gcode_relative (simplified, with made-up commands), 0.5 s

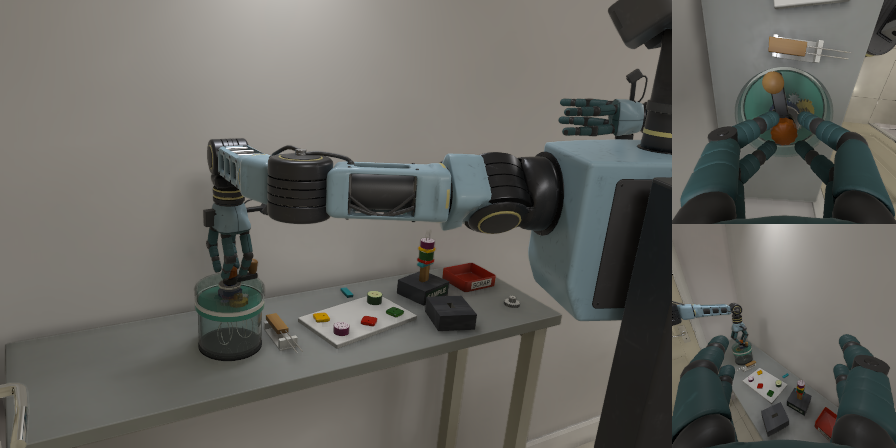R 420 -48 477, 40 91 -7, 92 -40 2, 112, tips 19 -66 131, 19 66 131, -19 66 131, -19 -66 131. L 384 620 171, 0 0 -100, -91 -42 0, 18, tips 18 22 131, 19 -13 130, -19 -16 130, -19 20 131. Base. Camera -729 581 648, 94 -14 -33, -13 -99 5

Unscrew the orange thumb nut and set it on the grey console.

T2 G91 G1 X0.0 Y0.0 Z0.0 A0.0 B0.0 C0.0 S22.1
T2 M100 (thumb) -0.2 -2.4 -0.6
T2 M100 (index) 0.0 -2.4 0.6
T2 M100 (ring) 0.0 -2.1 -0.2
